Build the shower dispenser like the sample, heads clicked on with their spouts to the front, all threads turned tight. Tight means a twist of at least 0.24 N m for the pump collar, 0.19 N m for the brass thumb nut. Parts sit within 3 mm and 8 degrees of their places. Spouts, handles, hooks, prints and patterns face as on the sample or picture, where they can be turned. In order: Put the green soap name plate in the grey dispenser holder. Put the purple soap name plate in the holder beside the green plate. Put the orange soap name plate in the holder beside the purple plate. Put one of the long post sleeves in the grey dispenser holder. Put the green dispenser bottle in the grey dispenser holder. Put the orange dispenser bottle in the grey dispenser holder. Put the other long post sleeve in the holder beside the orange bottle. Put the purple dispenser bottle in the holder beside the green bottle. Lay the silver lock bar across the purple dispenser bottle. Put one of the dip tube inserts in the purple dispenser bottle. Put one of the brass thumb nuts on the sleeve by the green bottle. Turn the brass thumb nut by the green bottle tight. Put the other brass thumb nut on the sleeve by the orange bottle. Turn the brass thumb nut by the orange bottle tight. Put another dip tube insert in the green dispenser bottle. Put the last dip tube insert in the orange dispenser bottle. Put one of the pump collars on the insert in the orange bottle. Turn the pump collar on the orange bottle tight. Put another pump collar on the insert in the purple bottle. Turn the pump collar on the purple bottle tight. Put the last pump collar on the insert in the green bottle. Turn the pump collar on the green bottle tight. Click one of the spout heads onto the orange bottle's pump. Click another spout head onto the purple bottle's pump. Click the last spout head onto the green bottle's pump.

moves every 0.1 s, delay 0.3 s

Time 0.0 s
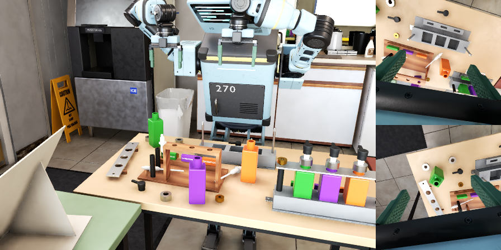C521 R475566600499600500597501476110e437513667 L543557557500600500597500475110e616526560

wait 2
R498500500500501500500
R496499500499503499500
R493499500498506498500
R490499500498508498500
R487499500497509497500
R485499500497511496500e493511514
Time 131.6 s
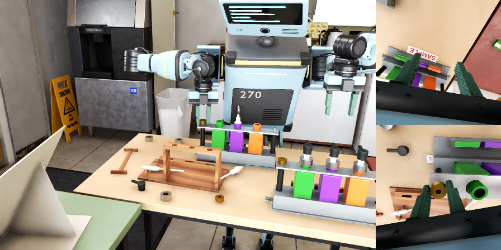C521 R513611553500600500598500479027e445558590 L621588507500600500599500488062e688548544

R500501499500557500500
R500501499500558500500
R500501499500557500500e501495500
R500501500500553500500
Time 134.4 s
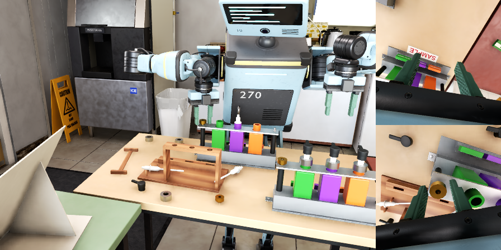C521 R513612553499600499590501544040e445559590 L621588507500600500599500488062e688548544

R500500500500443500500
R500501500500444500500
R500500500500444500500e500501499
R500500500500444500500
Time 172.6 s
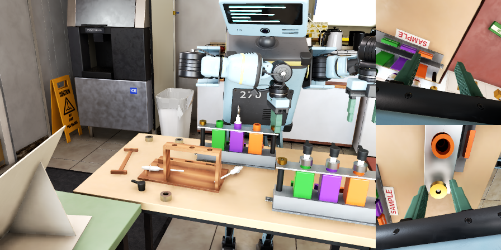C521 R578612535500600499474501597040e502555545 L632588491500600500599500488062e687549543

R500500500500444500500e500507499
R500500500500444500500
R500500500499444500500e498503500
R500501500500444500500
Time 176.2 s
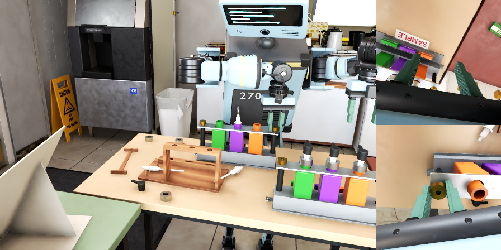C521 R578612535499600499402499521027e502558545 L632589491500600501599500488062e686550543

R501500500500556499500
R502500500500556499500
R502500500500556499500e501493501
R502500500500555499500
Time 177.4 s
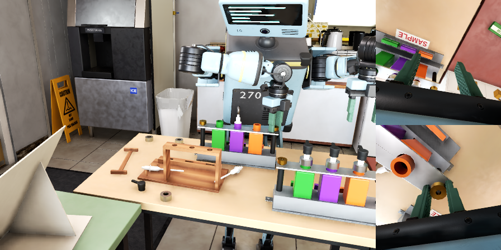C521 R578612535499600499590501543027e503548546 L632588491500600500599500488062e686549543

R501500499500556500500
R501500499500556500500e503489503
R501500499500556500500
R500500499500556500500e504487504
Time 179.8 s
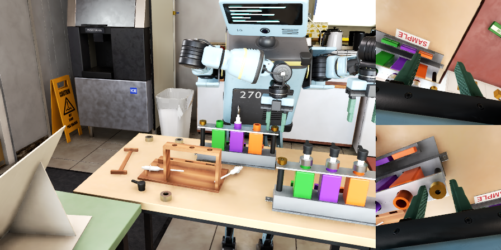C521 R578612535500600499599500485041e503547547 L632588491500600500599500488062e686549543

R500500500500445500500
R500500500500444500500e500509498
R500500500500444500500
R500500500500444500500e500505499
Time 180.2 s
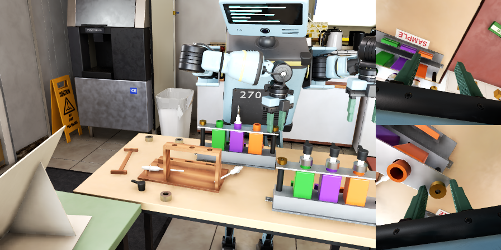C521 R578612535500600499578501563041e503551546 L632588491500600500599500488062e686549543

R500500500500444500500
R500500500499444500500
R500500500499444500500
R500500500500444500500e501505499
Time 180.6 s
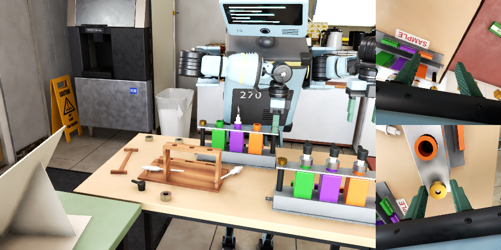C521 R578612535500600499505501600041e502554545 L632588491500600501599500488062e686550543

R500500500500445501500
R500500500500445500500
R500500500500444500500e500507499
R500500500499444500500
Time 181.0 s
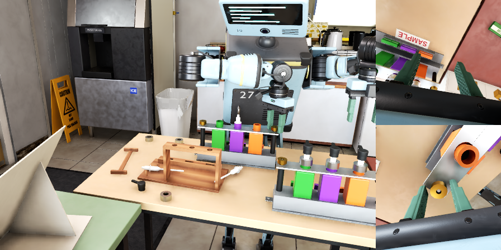C521 R578612535500600499429500571041e502557545 L632588491500600500599500488062e686549543

R500500500500444500500e499502500
R500500500500444500500
R500500500500444500500
R500501500500444500500
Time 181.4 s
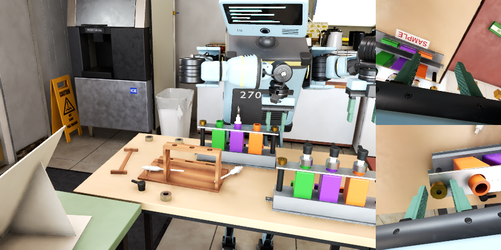C521 R578612535500600499400500496041e502559544 L632588491500600501599500488062e686549543

R500500500500444500500e501504499
R500500500500448500500
R500500500499467500500
hold
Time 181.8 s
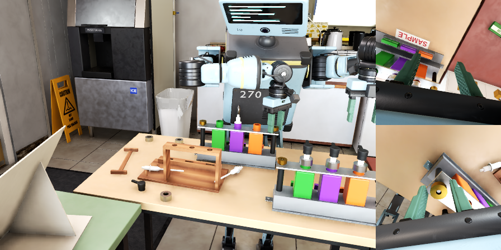C521 R578612535500600499436499423041e502562544 L632588491500600501599500488062e686550543

hold
hold
R500500500501500500482
hold
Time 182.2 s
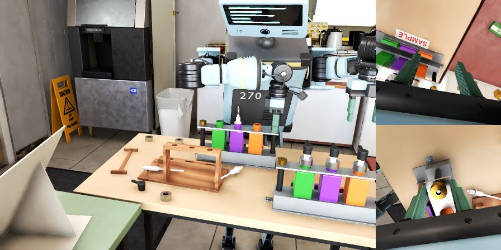C521 R578612535500600499471499404041e502562544 L632588491500600500599500488062e686550543

hold
hold
hold
R500500500500500500495
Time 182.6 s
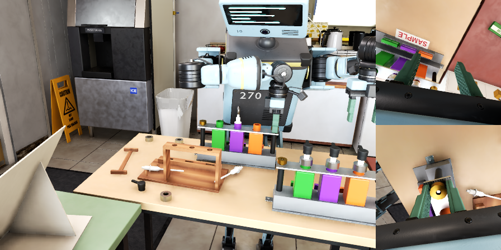C521 R578612535500600499471499404027e502563544 L632588491500600501599500488062e686550543

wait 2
R500500500500523500500e499494501
R500500500500547500500
R500500500500556500500
R500500500500555500500
R500500500500556500500e499493501
R500500501500556500500
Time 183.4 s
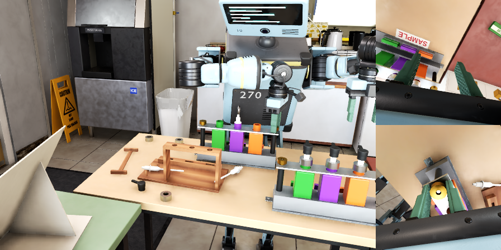C521 R578612535500600499433499426027e502561544 L632588491500600500599500488062e686549543

R501500501500556500500
R501500501500556500500e500493501
R501500501500556500500
R501500501500556500500
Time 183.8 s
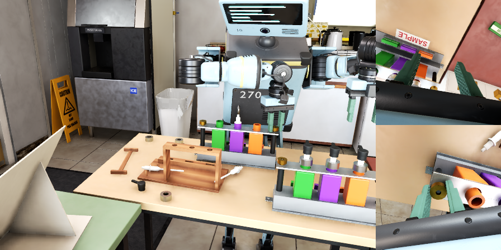C521 R578612535500600499400500500027e502559545 L632588491500600500599500488062e686549543

R501500501500556500500e499493501
R501500500500556499500
R502500500500556499500
R502500500500556499500e501493501 Le500501500
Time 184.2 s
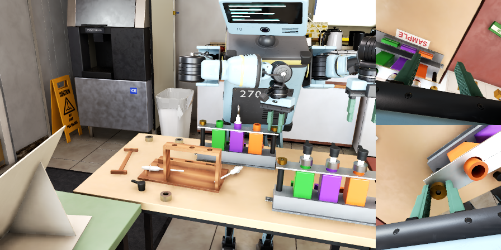C521 R578612535499600499432500574027e502556545 L632588491500600501599500488062e686549543

R502500500500556499500
R502500500500555499500e500491502
R502500500500555499500
R502500499500556499500
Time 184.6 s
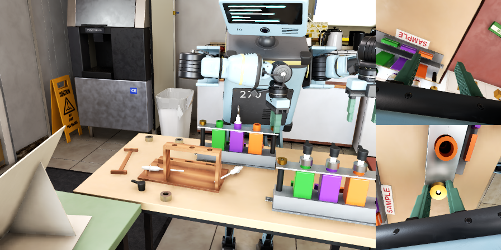C521 R578612535499600499509501600027e502553545 L632588491500600501599500488062e686550543

R502500499500556499500e501491502
R502500499500556499500
R501500499500556499500
R501500499499556499500e503491502
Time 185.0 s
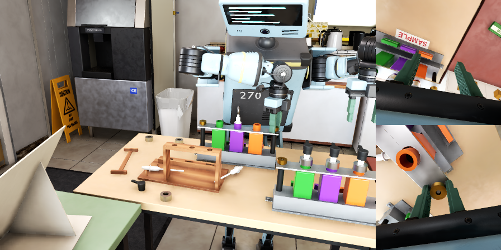C521 R578612535499600499580501560027e503550546 L632588491500600500599500488062e686550543

R501500499499556500500
R501500499500556499500e502489503
R501500499500556499500
R501500499500556500500e502487504
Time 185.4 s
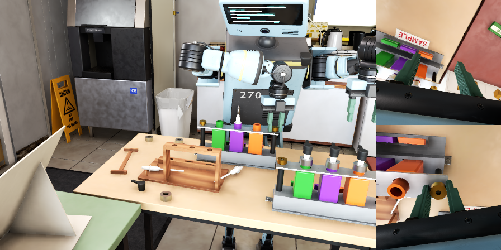C521 R578612535499600499598501482027e504546547 L632588491500600500599500488062e686549543

R500500499499556500500
R500500499499552500500
R500500499500533500500
hold
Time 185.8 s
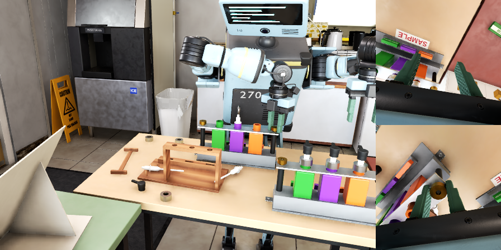C521 R578612535499600500553500415027e505541549 L632588491500600501599500488062e686550543

R500500500499502500500
hold
hold
R500500500499500500513
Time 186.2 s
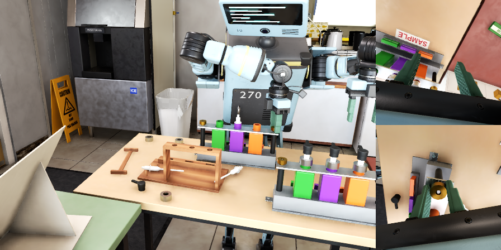C521 R578612535499600499516500401027e505539549 L632588491500600500599500488062e686550543

hold
hold
hold
R500500499500496500500
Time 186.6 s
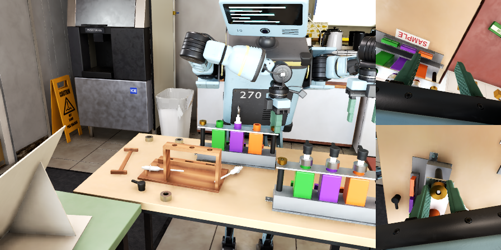C521 R578612535500600499515499401040e505539549 L632588491500600501599500488062e686550543

R500500500500478500500e499503499
R500500500500459500500
R500501500500449500500
R500501500500447500500e498510497
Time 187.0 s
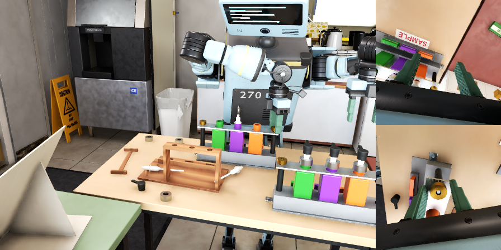C521 R578612535500600499521499402040e505540549 L632588491500600501599500488062e686550543

R500500500500447500500
R500500500500448501500
R500500500500448501500e499510497
R500500500500447500500
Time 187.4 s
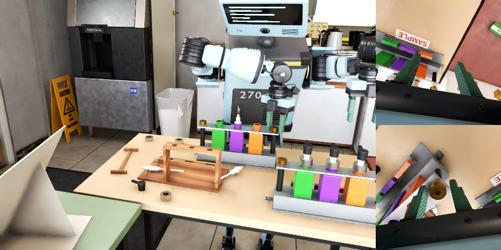C521 R578613535500600499582499443040e504544547 L632588491500600501599500488062e686550543

R500500500500447500500e498509498
R500501500500447500500
R500500500500448500500e499505499
R500500500500448500500
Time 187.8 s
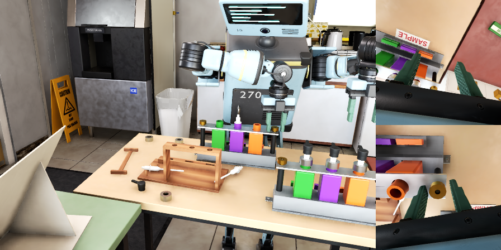C521 R578612535500600499598500518040e503549546 L632588491500600500599500488062e686550543

R500500500500447500500
R500500500500447500500
R500500500499447500500e500505499
R500500500499447500500
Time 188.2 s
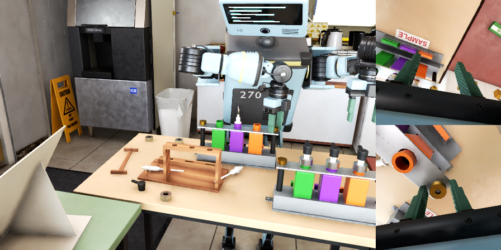C521 R578612535500600499558501582040e502552546 L632588491500600500599500488062e686549543

R500500500500447501500
R500500500500448501500e500505499
R500500500500448500500
R500500500500447500500
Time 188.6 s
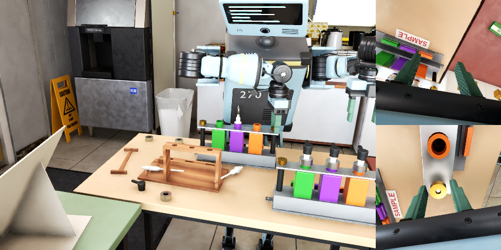C521 R578612535500600499482501598040e502555545 L632588491500600500599500488062e686549543

R500500500500447500500e500506499
R500500500500447500500
R500500500500448500500e498503500
R500500500499451500500
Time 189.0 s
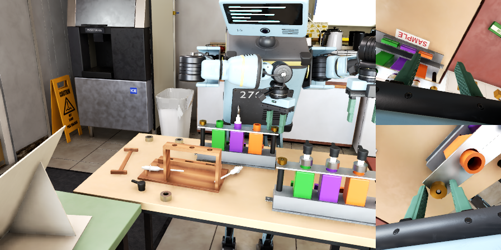C521 R578612535499600499418500557040e502558545 L632588491500600500599500488062e686550543

R500500500499469500500
R500501500500489500500
hold
hold
